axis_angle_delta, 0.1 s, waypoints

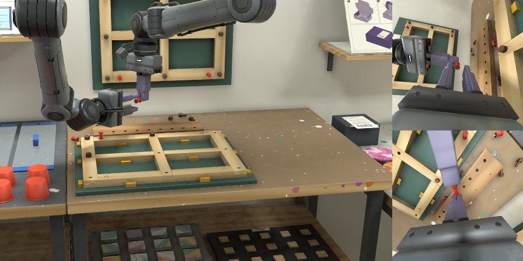R 281 -69 127, -5 7 -100, 87 50 0, 1. L 253 -22 122, 50 -86 -9, -4 8 -100, 27. Base. Camera -1243 595 608, 83 -46 -33, -48 -88 2

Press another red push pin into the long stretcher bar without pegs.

right position: 0.0 -0.1 0.0; rotation: -0.50 -0.43 0.75 0.1; gripper: 0.0
left position: 1.2 -2.1 -0.1; rotation: 0.59 -0.14 -0.79 0.5; gripper: 0.0
base: 0.0 0.0 0.0
